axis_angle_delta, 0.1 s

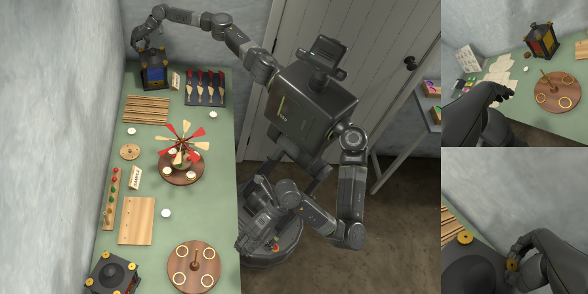R 169 -856 181, 0 0 -100, 87 -49 0, 17, tips 15 29 124, 24 62 125, 6 61 125, -11 43 56, -22 42 51. L 483 203 287, 0 0 -100, -100 0 0, 96, tips 15 12 123, 21 -106 124, 4 -106 125, -13 -107 122, -28 -104 102. Base. Camera 995 431 1521, -45 -37 -81, -74 67 10

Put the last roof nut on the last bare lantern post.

right position: -0.2 0.0 -0.1; rotation: 0.01 -0.01 -1.00 6.1; gripper: 0.2; thumb: -0.1 0.9 -0.2; index: -0.1 -0.4 -0.2; middle: 0.0 -0.4 -0.2; ring: 0.0 0.0 0.0; little: 0.0 0.0 0.0
left position: 0.0 0.0 0.0
base: 0.0 0.0 0.0
